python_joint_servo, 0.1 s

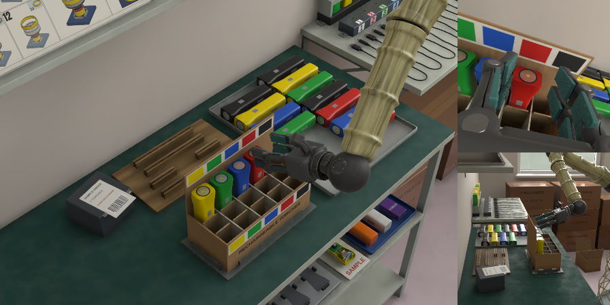R joints 121 25 45 117 -140 -88 130, 819 -162 1007, 82 -45 -35, -48 -88 1, 54. Torso joints 604. Base. Camera 600 983 2108, 19 -70 -69, -97 -26 -1
arm.servo_j([2.113, 0.436, 0.779, 2.040, -2.444, -1.535, 2.267])
arm.gripper.move(0.054)
torso.move(0.604)
base.move(0.000, 0.000, 0.000)

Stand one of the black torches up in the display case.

arm.servo_j([2.194, 0.500, 0.764, 2.130, -2.399, -1.474, 2.167])
